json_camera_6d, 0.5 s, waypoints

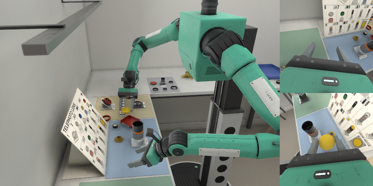R -79 90 1225, -11 92 -39, -99 -6 14, 56. L -20 265 879, -76 40 50, 33 -43 84, 75. Base. Camera 776, -1 -90 -44
{"right": {"position": [-0.079, 0.090, 1.225], "rotation": [-0.108, -0.397, -0.912, -0.989, -0.055, 0.141], "gripper": 0.056}, "left": {"position": [-0.020, 0.265, 0.879], "rotation": [-0.554, -0.810, -0.191, 0.332, -0.425, 0.842], "gripper": 0.075}, "base": [0.000, 0.000, 0.000]}

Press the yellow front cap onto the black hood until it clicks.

{"right": {"position": [-0.049, 0.094, 1.181], "rotation": [-0.108, -0.398, -0.911, -0.988, -0.056, 0.142], "gripper": 0.046}, "left": {"position": [-0.020, 0.265, 0.879], "rotation": [-0.554, -0.810, -0.191, 0.332, -0.425, 0.842], "gripper": 0.075}, "base": [0.000, 0.000, 0.000]}
